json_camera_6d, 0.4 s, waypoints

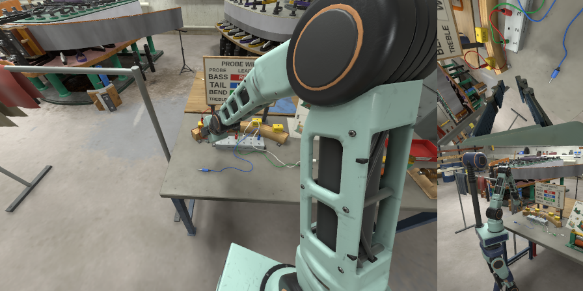R -55 -46 752, -27 12 95, 33 95 -2, 32. Base. Camera 710, 0 -67 -74
{"arm": {"position": [-0.055, -0.046, 0.752], "rotation": [0.905, -0.304, 0.298, 0.325, 0.945, -0.023], "gripper": 0.032}, "base": [0.000, 0.000, 0.000]}

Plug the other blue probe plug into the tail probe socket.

{"arm": {"position": [-0.017, 0.013, 0.746], "rotation": [0.885, 0.050, 0.463, 0.058, 0.975, -0.216], "gripper": 0.032}, "base": [0.000, 0.000, 0.000]}
